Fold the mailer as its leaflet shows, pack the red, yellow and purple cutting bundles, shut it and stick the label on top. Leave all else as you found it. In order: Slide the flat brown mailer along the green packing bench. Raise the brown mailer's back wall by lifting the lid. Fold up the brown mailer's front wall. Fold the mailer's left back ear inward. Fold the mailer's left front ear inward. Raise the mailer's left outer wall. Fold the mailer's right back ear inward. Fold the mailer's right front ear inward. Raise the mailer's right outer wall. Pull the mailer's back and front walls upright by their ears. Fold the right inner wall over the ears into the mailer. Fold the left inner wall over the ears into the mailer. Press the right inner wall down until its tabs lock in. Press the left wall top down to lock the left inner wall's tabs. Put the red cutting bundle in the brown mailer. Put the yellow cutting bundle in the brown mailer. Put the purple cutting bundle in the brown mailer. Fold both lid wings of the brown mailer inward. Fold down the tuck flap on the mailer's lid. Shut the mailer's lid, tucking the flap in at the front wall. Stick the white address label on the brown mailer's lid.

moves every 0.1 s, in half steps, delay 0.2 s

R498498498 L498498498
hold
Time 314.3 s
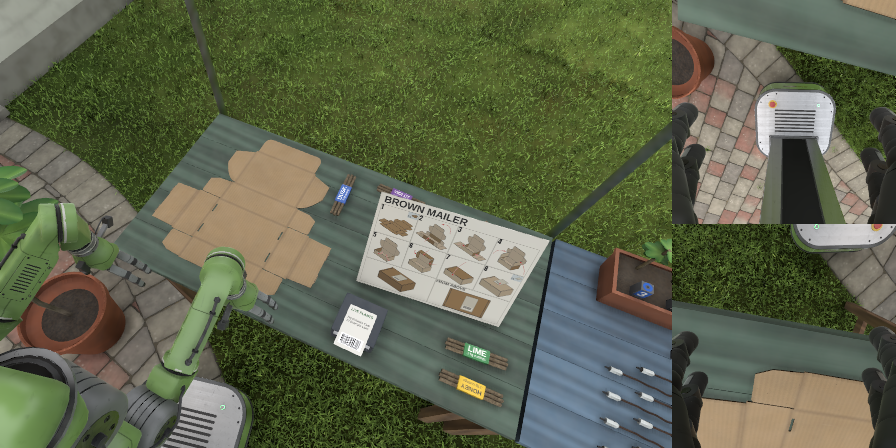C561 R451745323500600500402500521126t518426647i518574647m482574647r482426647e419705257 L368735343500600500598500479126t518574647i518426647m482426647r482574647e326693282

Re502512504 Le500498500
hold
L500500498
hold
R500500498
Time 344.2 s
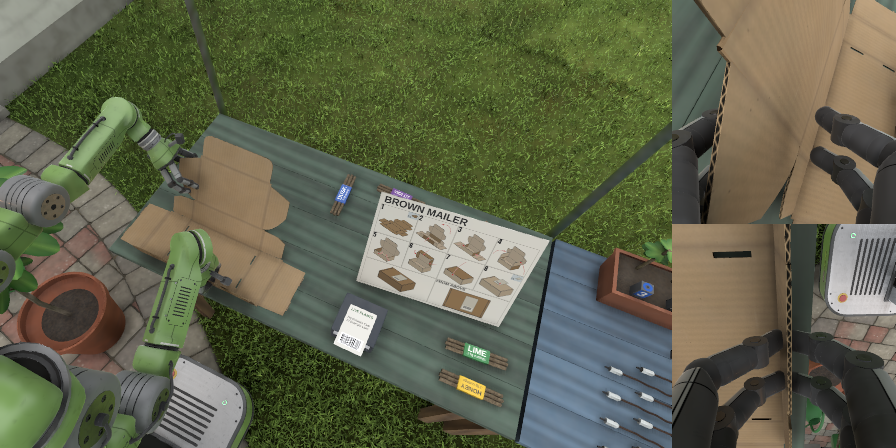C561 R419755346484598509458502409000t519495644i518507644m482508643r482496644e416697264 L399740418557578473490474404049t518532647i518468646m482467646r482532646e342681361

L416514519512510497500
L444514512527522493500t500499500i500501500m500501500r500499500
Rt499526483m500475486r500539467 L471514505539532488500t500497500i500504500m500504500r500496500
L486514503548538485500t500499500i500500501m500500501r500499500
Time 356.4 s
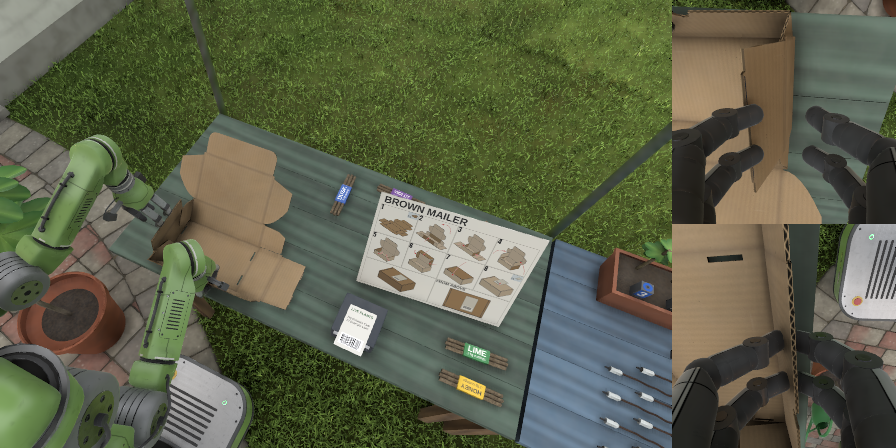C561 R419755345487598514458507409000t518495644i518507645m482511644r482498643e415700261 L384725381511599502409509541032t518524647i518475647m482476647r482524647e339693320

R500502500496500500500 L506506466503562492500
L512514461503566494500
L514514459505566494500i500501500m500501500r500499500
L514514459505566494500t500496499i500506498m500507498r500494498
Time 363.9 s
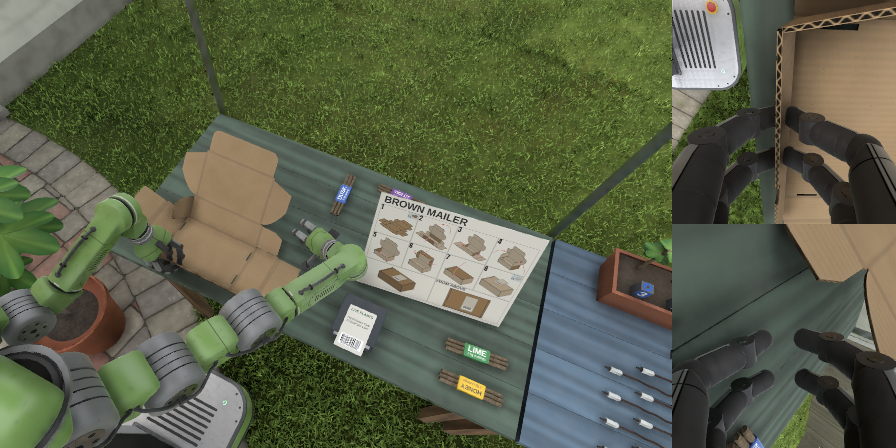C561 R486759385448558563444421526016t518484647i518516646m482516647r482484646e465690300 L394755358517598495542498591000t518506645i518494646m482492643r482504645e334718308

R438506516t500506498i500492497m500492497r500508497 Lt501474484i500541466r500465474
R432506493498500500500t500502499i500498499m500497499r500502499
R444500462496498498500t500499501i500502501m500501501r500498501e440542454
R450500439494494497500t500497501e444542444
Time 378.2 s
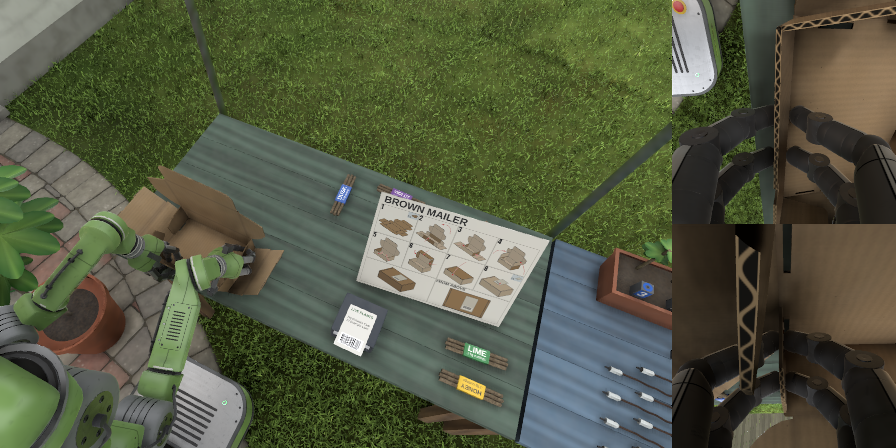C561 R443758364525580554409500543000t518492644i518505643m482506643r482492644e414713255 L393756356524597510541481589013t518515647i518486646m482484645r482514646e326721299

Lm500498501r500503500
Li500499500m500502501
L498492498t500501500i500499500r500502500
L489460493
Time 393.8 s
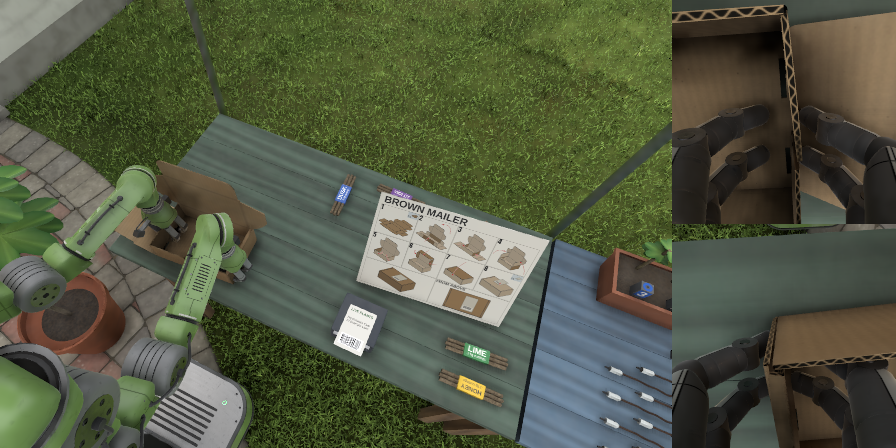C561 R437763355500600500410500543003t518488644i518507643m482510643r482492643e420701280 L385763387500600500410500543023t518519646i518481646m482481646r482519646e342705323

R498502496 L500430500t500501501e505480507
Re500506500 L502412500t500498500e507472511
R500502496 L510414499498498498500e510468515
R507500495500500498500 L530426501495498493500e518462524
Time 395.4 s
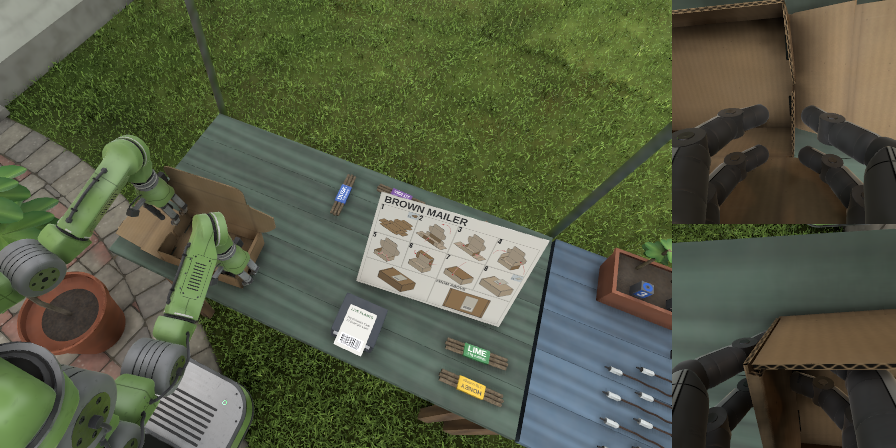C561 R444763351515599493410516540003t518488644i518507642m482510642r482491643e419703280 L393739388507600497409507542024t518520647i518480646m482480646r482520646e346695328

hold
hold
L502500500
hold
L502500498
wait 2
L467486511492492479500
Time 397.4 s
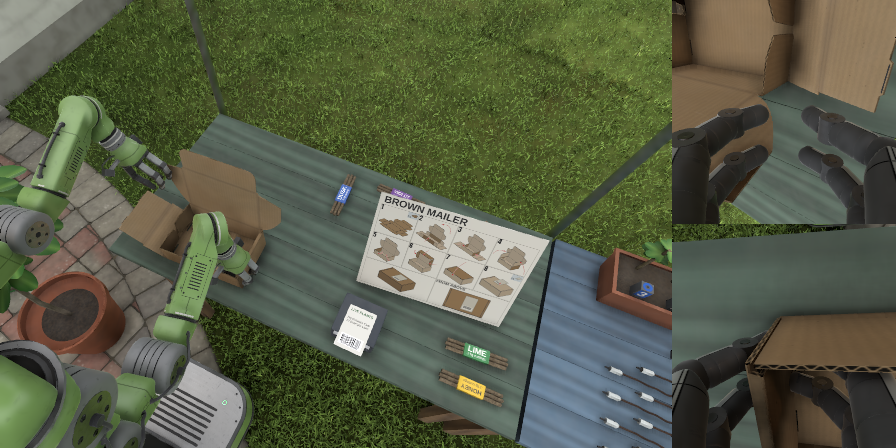C561 R444763352515599493410517541003t518488644i518507642m482509642r482491644e419703280 L379731409545588485417548529024t518520647i518480646m482480647r482520646e335689344

L418512453
L417524471498500498500
Rt500525484i500472484m500471484r500535476 L417538489
L414546499498502498500
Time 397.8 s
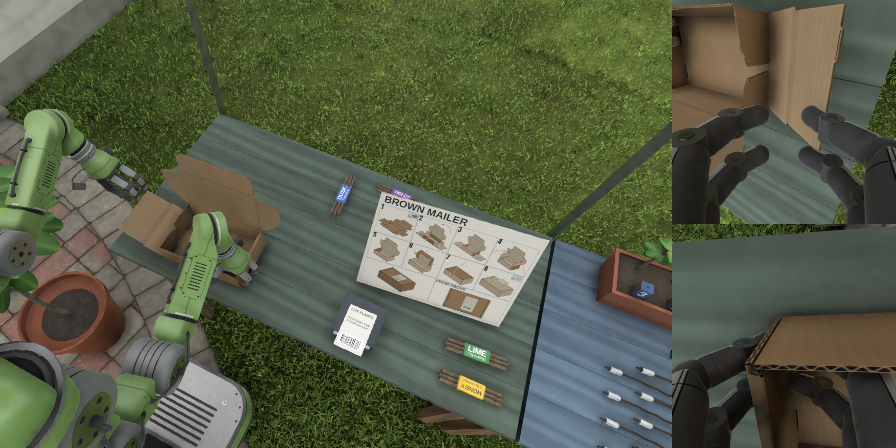C561 R444763352515599493410517541003t518488644i518507642m482509642r482491644e419703280 L362734400548587485418550529024t518520647i518480646m482480646r482520646e328693334

L419544502
L450528501498500500500
hold
hold
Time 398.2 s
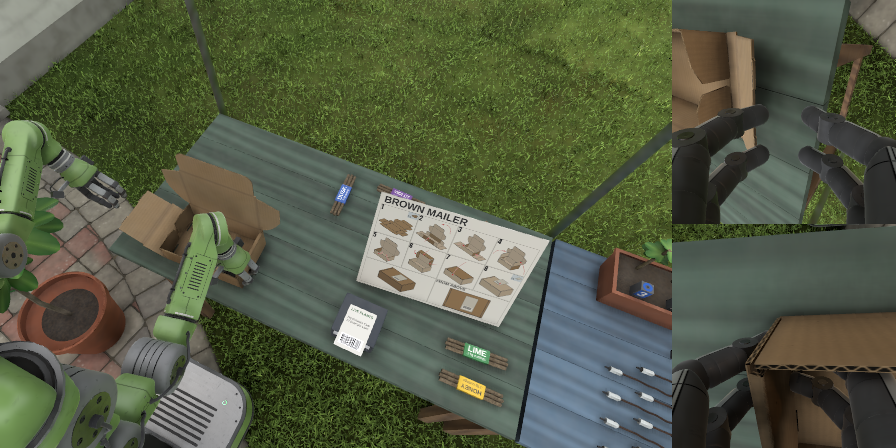C561 R444763352515599493410517541003t518488644i518507642m482509642r482491644e419703280 L347742401549585483419552528024t518520647i518480646m482480646r482520646e322695335

hold
hold
L513534495499502494500
L525572493495504485500
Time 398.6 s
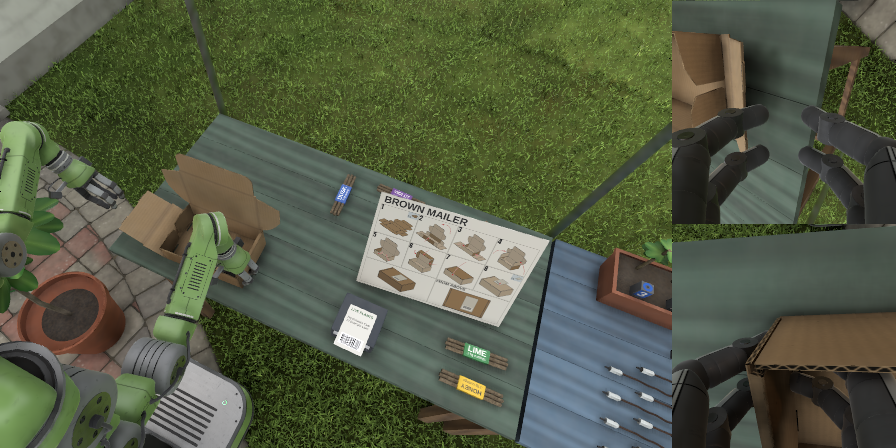C561 R444763352515599493410517541003t518488644i518507642m482509642r482491644e419703280 L347742401549586483419552528024t518520647i518480646m482480646r482520646e322695335

L531588491494504483500
L533574493494504483500
Rm499472485r499535475 L538530486495502487500
L542482478499500492500
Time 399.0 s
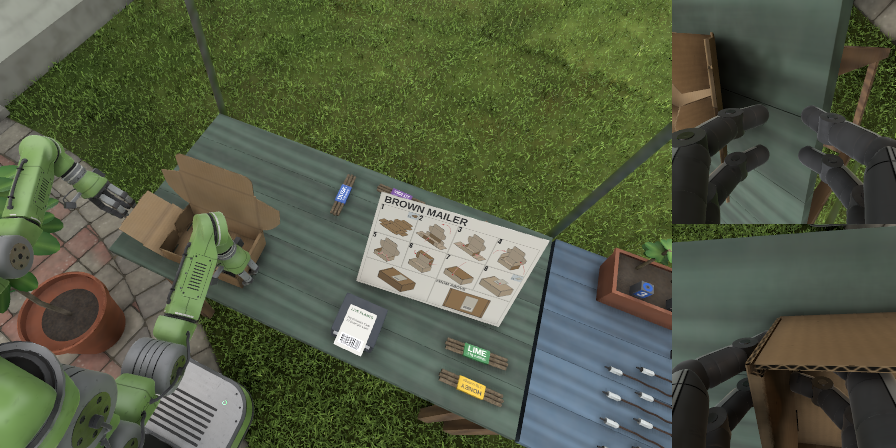C561 R444763352515599493410517541003t518488644i518507642m482509642r482491644e419703280 L353758400557579477427562528024t518520647i518480646m482480646r482520646e322702337

L545452473501500494500t500499500r500499500e513502473
L549444469498500496500
L551448469500500500500
L556456466502500504500
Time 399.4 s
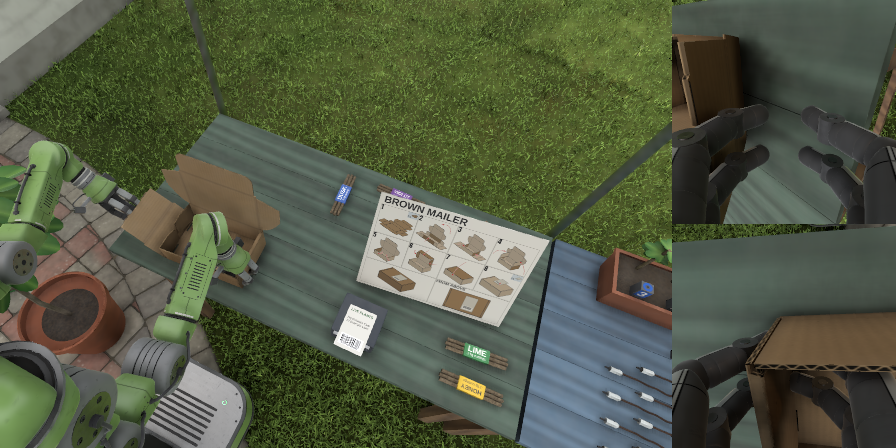C561 R444763352515599493410517541003t518489644i518507642m482509642r482491644e419703280 L362751395561576477429565528023t518520647i518480646m482480646r482520646e325702332

L562468460501500506500
L565480458502500504500
L564492460500500500500
L560504464498500496500i500500501
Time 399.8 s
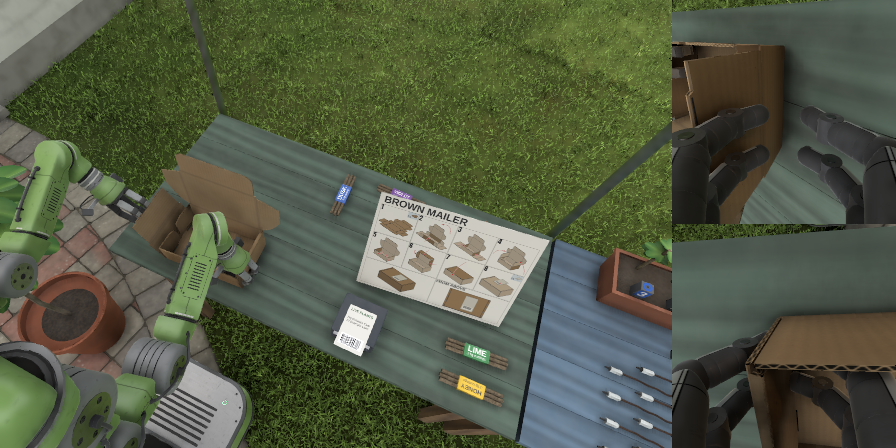C561 R444763352515599493410517541003t518489644i518507642m482509642r482491644e419703280 L375744387558578478427562529023t518519647i518480646m482480646r482519646e329701325

L553518471497502494500
L542528478498500498500t500501500i500499501r500501501
L530530485503500506500m500499500
Rt500526483i499473484m499472485r499536474 L519532488506500517500t500503500i500494501m500495501r500503500
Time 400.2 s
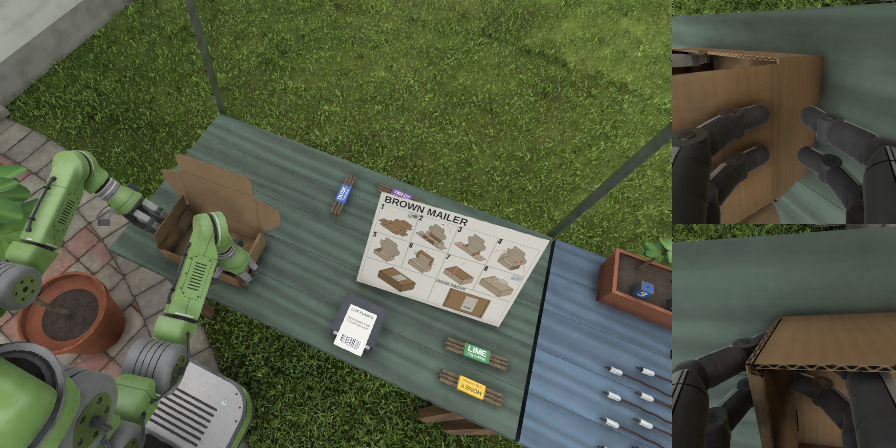C561 R444763352515599493410517541003t518488644i518507642m482509642r482491644e419703280 L386746381560577477428564528021t518520647i518483646m482482646r482520646e331704321

L517524490509500527500i500494501m500495501
L517514490513500533500t500502500i500494502
L515510490516500538500t500503500i500494501m500496500r500503500
L513510491516500538500t500503500i500495501m500497500r500503500
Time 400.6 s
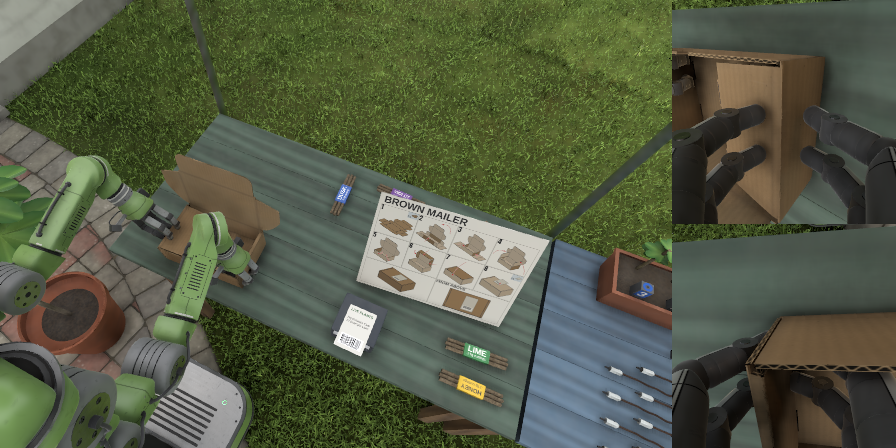C561 R444763351515599493410517541003t518489643i518507642m482510642r482491644e420703280 L389750380546587482419550532031t518522647i518476647m482476647r482522646e333704320

L513512491514500538500t500504500i500495500m500496500r500504500
L513514493514500538500i500496500m500497500
L511520493514500540500t500503500i500496499m500496500r500504500
L509524495514500538500t500501500i500499499m500499500r500501500
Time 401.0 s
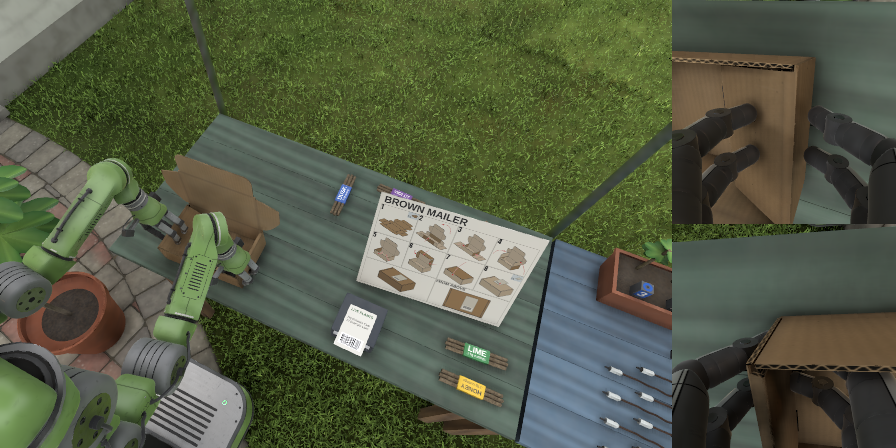C561 R444763351515599493410517541003t518489643i518507642m482510642r482491644e420703280 L392752379522597492410523536041t518527647i518470647m482471646r482526646e338703319

Ri499473485r499536474 L502528496511500529500i500501500m500501500
L498530498508500519500t500497500i500499500m500499500r500497500
L496528500t500495499i500506499m500506499r500494499
L494522501t500494498i500509498m500509498r500492498
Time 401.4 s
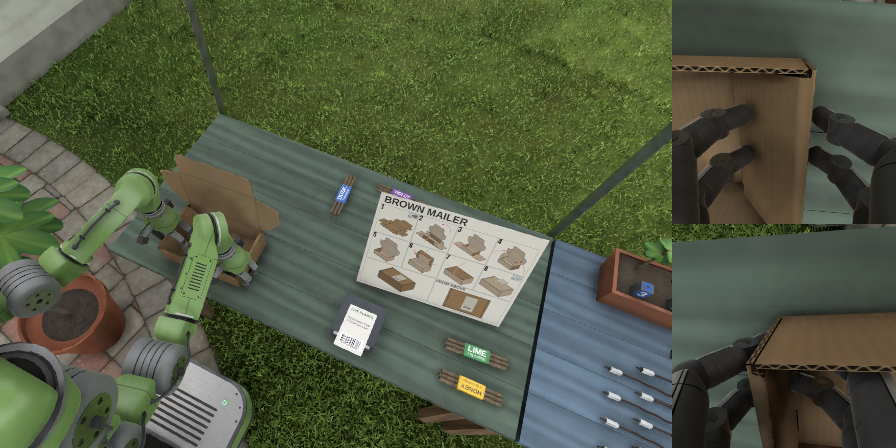C561 R444763351515599493410516541003t518489643i518507642m482510643r482491644e419703280 L392758378501600500407501537043t518527647i518468647m482469646r482527647e343703319

L492516501t500495499i500510499m500510499r500492498
L492512501t500496499i500508499m500508499r500494499
Ri499473485m499472486r499536474 L494510501t500496499i500506499m500506499r500495499
L496508502t500495499i500507499m500507499r500494499
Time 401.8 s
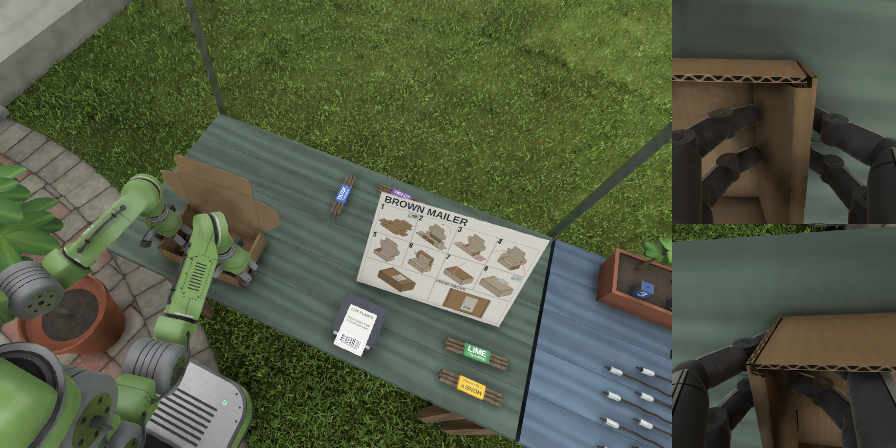C561 R444763351515599493410516541003t518489643i518507642m482510643r482491644e419703280 L391762379501600500407500537028t518520645i518477645m482477645r482519645e342705319

L496506502t500495500i500507499m500507499r500493499
L496506502t500495499i500508498m500508498r500493498
L496508500t500496499i500509498m500509498r500492498
L496508502t500496498i500511497m500511497r500491497
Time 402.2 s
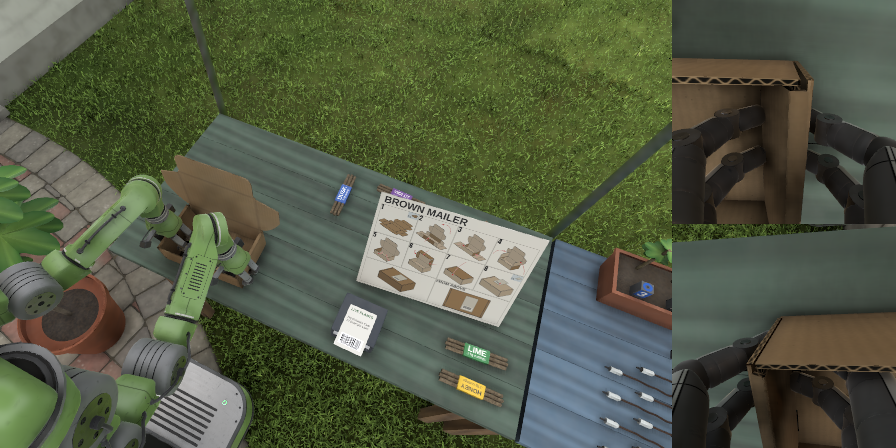C561 R444763351515599494410516541003t518489643i518508642m482510643r482491644e419703280 L391762379501600500407501537021t518516645i518479645m482479645r482516645e342705319

L494508501t500495498i500512497m500512497r500490496
Lt500494498i500513496m500513496r500489496
L494510501t500494498i500515496m500515496r500488496
Lt500493498i500516495m500516495r500487495
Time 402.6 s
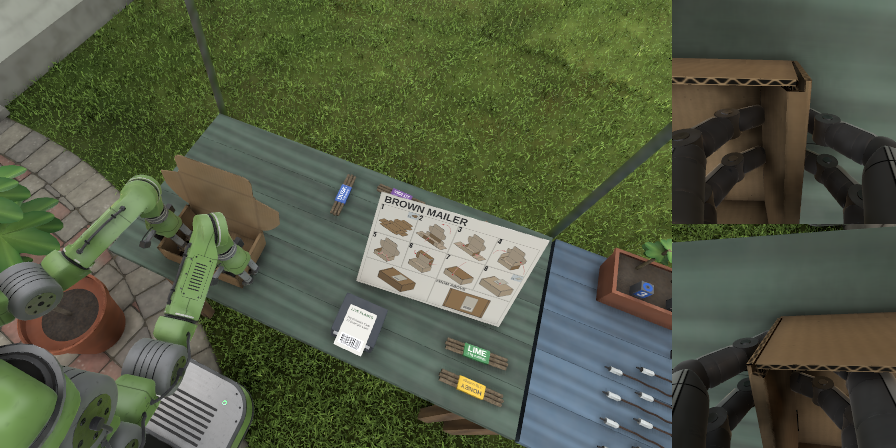C561 R444763351515599494410516541003t518489643i518508642m482510643r482491644e420703280 L390763379501600500407501537019t518515644i518479645m482480645r482515644e342705319

Lt500493497i500517494m500517494r500486494
Lt500492497i500517494m500517494r500485494
Lt500492496i500517494m500517494r500485493
Lt500492497r500484494
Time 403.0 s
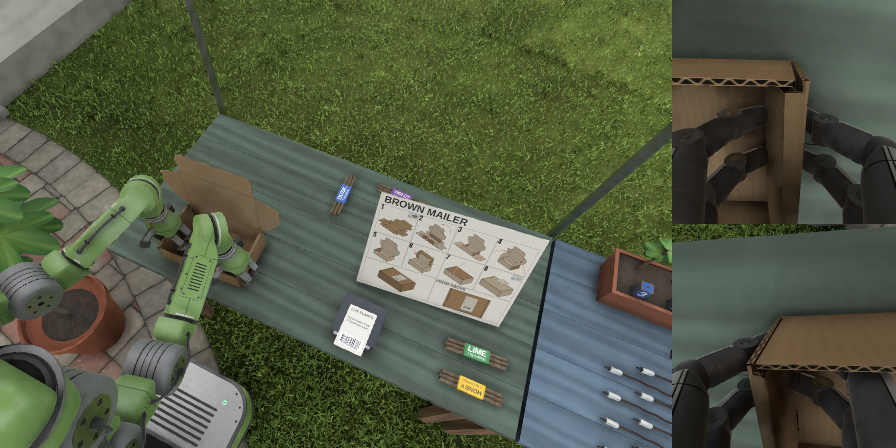C561 R444763351515599494410516541003t518489643i518508642m482510643r482491644e420703280 L390763379501600500407501537013t518513643i518483643m482484643r482512643e342705319

Lt500492497m500514495r500485493
Lt500489496i500514495m500515495r500482492
Rt500521487i499478489m499477489r499531479 Lt500491497i500512496m500513496r500485494
Rt500509496i500491497m500491497r500513494 Lt500497499i500505498m500505498r500494498
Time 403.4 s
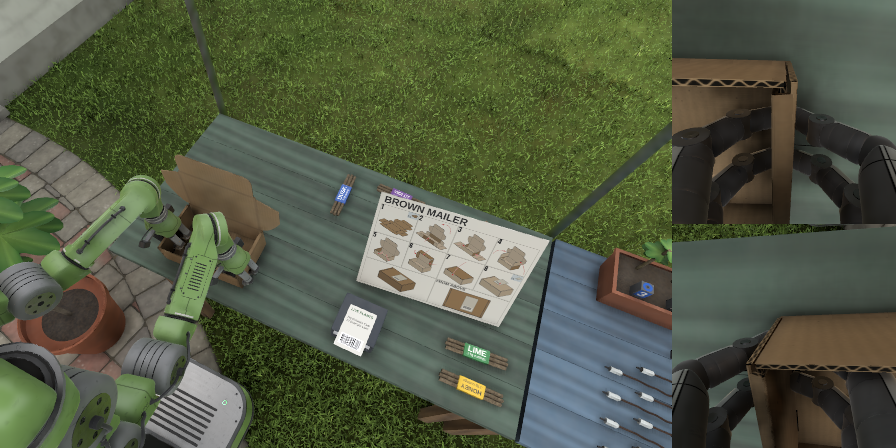C561 R444763351515599493410517541003t518489643i518507642m482510643r482491644e419703280 L389763380500600500407500536004t518509642i518489642m482489642r482509642e342705319

Rt500499500i500500501m500500501r500500501 Lt500501499i500500499m500500499r500501500
Rt500499500i500501500m500501500r500499500 Lt500502499i500499499m500499499
Rt500499500i500502500m500502500r500499500 Lt500502500i500498500m500498500r500502500
Rt500498500i500502500m500502500r500499500 Lt500503500i500498500m500498500r500502500
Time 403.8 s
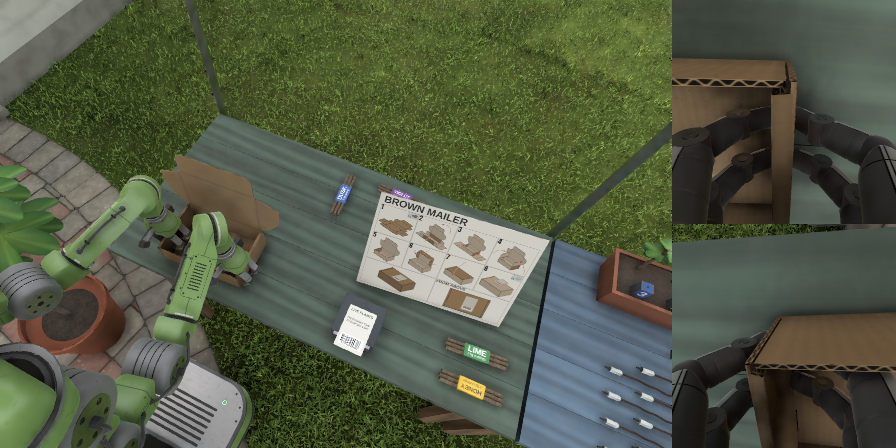C561 R444763351515599493410517541007t518487644i518509643m482511644r482489645e419703280 L389764380500600500407500537007t518511642i518487642m482488642r482511643e342705319

Rt500495500i500506500m500505500r500494500 Lt500507501i500494501m500494501r500507501
Rt500491501i500512502m500510502r500489501 Lt500512503i500488503m500488503r500514503
Rt500492502i500515503m500513503r500489501 Lt500512503i500488503m500488503r500513503
Ri500510503m500512503r500492502 Lt500509503i500491503r500510503
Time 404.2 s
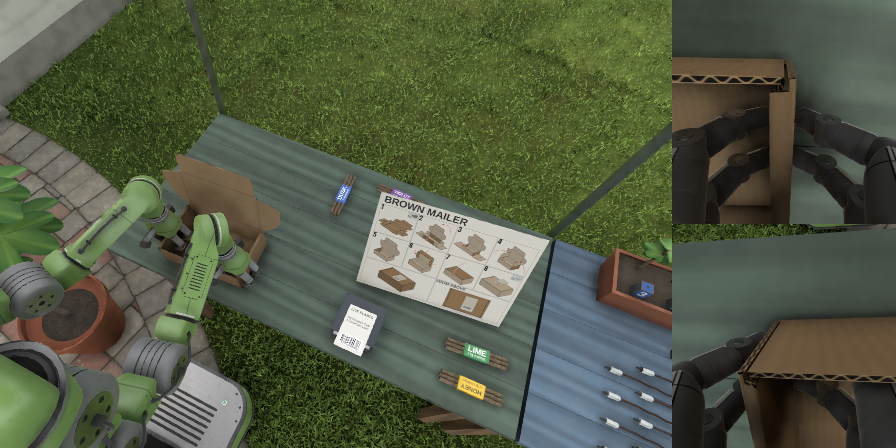C561 R444764351515599492410517541018t518481644i518515643m482517644r482483645e419703280 L390764380500600500407500537021t518518644i518481643m482481644r482517644e342706319

Rt500497501i500504502m500509502 Lm500496501r500505501
L500500498t500503501m500498501
hold
Lr500501500
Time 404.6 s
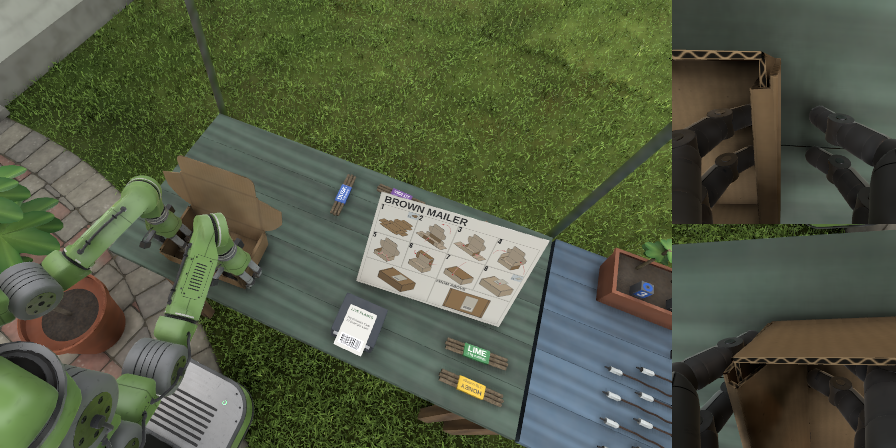C561 R444764351515599492410517541033t518476646i518525647m482527646r482476647e419703280 L390764380500600500407500537038t518527646i518473646m482473646r482527646e342705319

Rt500500501 Lm500499500
Rm500502502
hold
hold
Rm500501501
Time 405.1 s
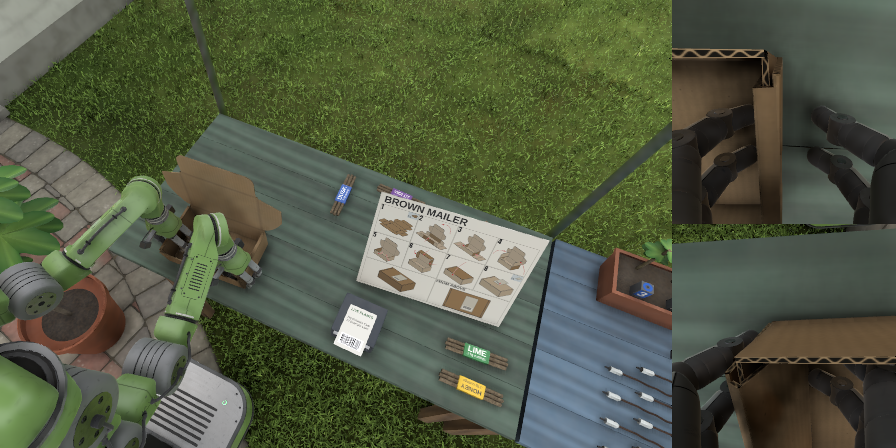C561 R444764351515599493410517541034t518475647i518525647m482527647r482476647e419703280 L390764379500600500407500537039t518528647i518473646m482472646r482528646e342705319

L500498498
L505498494500498500500
Rm500501501 L507498491
Rm500501500 L509498491500498500500
Rm500501500 L507498493500498500500
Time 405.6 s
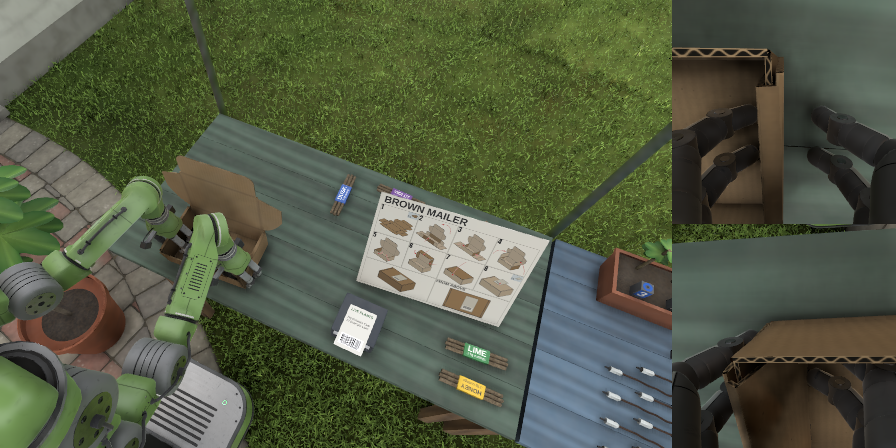C561 R444764351515599493410517541034t518475647i518525647m482526647r482476647e419703280 L391764379500600500407500536039t518528647i518473646m482472646r482528646e342705319

Rm500501500
hold
hold
hold
hold
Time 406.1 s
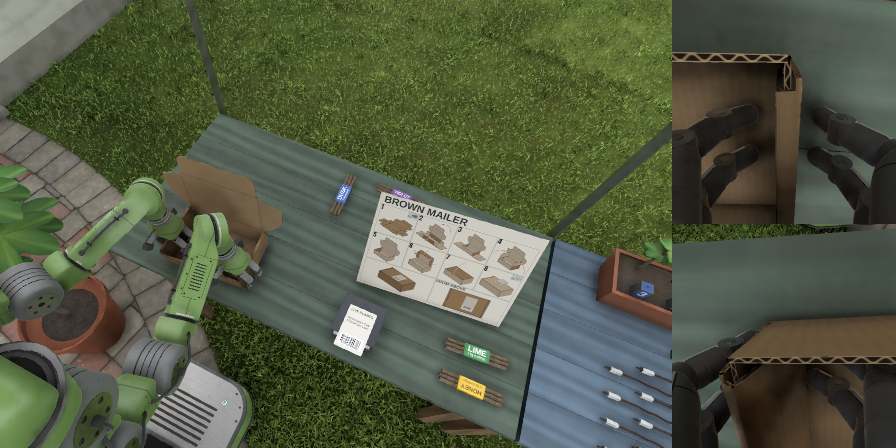C561 R444764351515599493410517541033t518475647i518525647m482525647r482476647e419703280 L392764378500600500406500535039t518528647i518473646m482472646r482528646e342705319

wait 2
Lt500495500i500504500m500504500r500496500
hold
Lt500495500i500504500m500504500r500496500
Lt500495500i500504500m500504500r500496500
Lt500495500i500504500m500504500r500496500
Lt500495500i500504500m500504500r500496500
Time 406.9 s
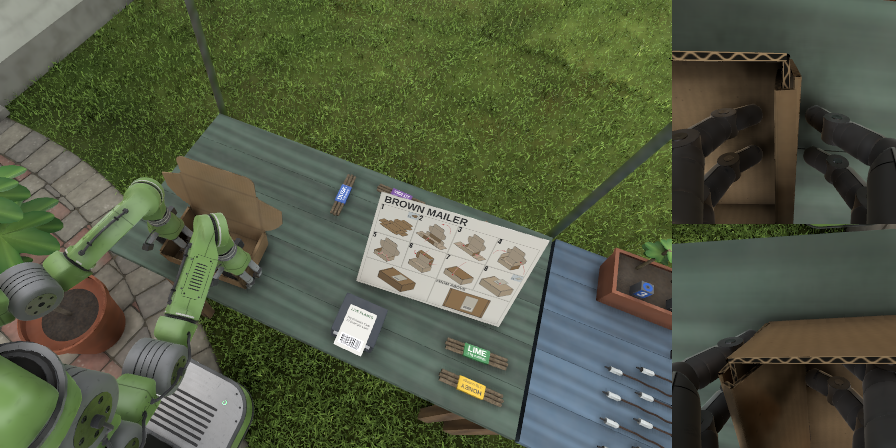C561 R444764351515599493410517541033t518475647i518525647m482525647r482476647e419703280 L392764378500600500406500535030t518523647i518476646m482476646r482524646e342705319

Lt500495500i500504500m500504500r500496500
Rm500501501 Lt500495500i500504500m500504500r500496500
Lt500495500i500504500m500504500r500496500
Lt500495500i500504500m500504500r500496500
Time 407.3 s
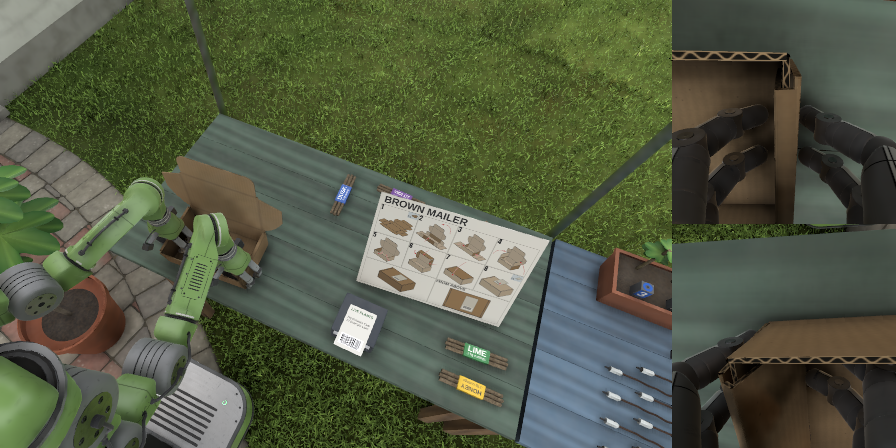C561 R444764351515599493410517541033t518475647i518525647m482525647r482476647e419703280 L392764378500600500406500535019t518516647i518481646m482480646r482519646e342705319

Lt500495500i500504500m500504500r500496500
Rm500502500 Lt500495500i500504500m500504500r500496500
Lt500501500i500504500m500504500r500496500
Li500499500m500504500r500496500
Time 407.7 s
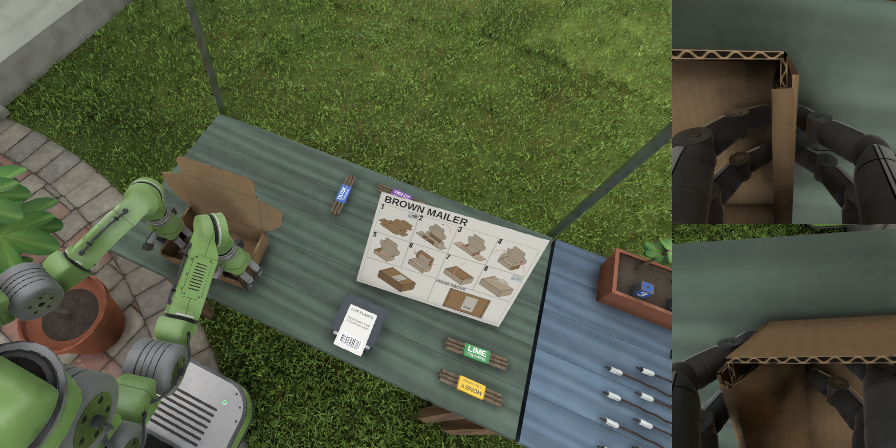C561 R444764351515599493410517541034t518475647i518525647m482524647r482476647e419703280 L392764378500600500406500535009t518510647i518486646m482485646r482515646e342705319

Li500499500m500505500r500496500
Ri500501500 Lm500499500r500499500
Lt500488495i500516493m500515493r500486493
Lt500477488i500532482m500530482r500470482
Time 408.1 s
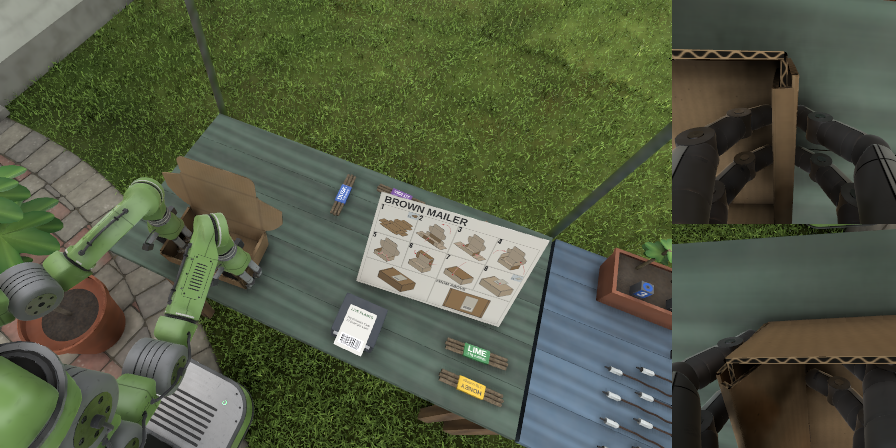C561 R444764351515599492410517541033t518475647i518524647m482525646r482476647e419703280 L392764378500600500406500535010t518512647i518486647m482488647r482511647e342705319

Lt500470481i500541472m500541471r500460471
L498498498
R502496504501498506500
R508488519508492519500
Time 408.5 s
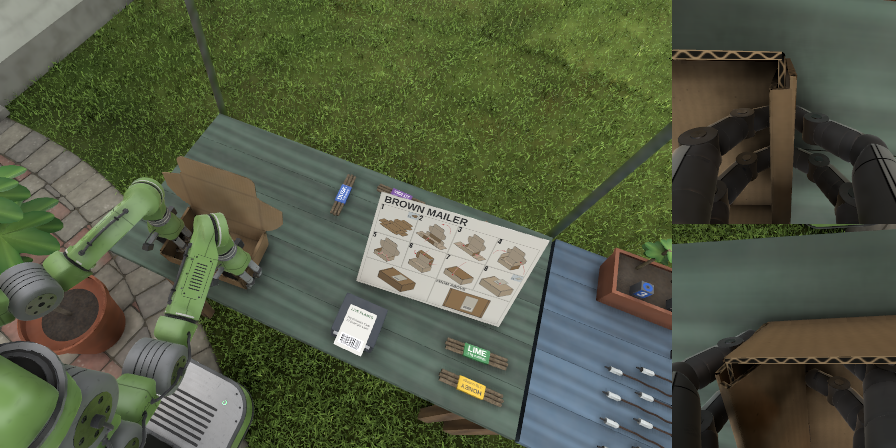C561 R444764351515599492410517541034t518475647i518525646m482525646r482476647e419703280 L392764378500600500406500535002t518508645i518490645m482490645r482509645e342705319

R511478531511488525500t500498500i500502500m500502501r500498500
R509474531512490523500i500501500
R504472521508494519500t500496499i500503500m500503500r500496500
R499472508505496515500
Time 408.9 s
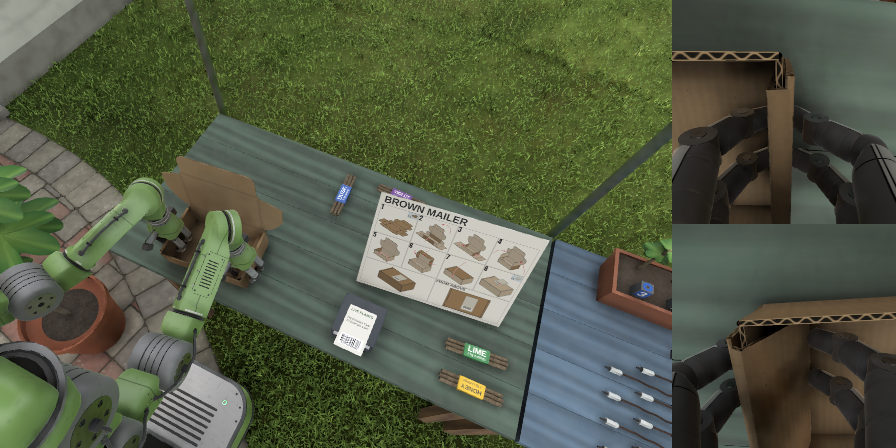C561 R446761357500600499406501535037t518473647i518526647m482528647r482474647e423701283 L391764378500600500406500535002t518508645i518489645m482490645r482509645e342705318

R498470502507498515500t500500499i500501500m500500499r500499500 L498498498
R502472496510500521500t500500499i500498499m500498499r500502499
R505474494511500529500t500508498i500488497m500488497r500513497
R509480495512500535500t500516496i500477493m500476493r500524492
